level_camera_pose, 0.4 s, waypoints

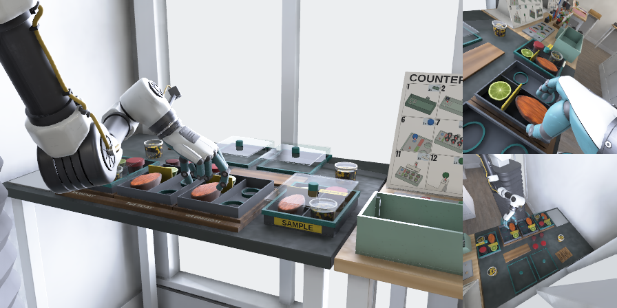R -65 373 1053, 8 97 22, 94 0 -35, 61, tips 15 8 124, 24 84 126, 6 84 125, -9 40 66, -21 39 60. Base. Camera 439, -1 28 96, 100 2 0
R484593513508597522594500465061t500500500i500500500m500500500r500500500l500500500 B500500500

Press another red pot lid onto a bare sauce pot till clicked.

R483592513501598520600500496060t500501500l500500499 B500500499
